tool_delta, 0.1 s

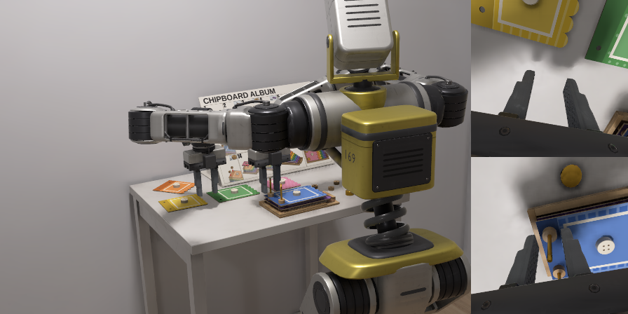R 66 595 1679, 0 100 0, 90 0 44, 29. L -113 596 1685, 0 100 0, 90 0 43, 36. Base. Camera 653, -2 29 96, 100 5 0

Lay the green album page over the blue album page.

R501500461500500500500 L500500500 B500500500
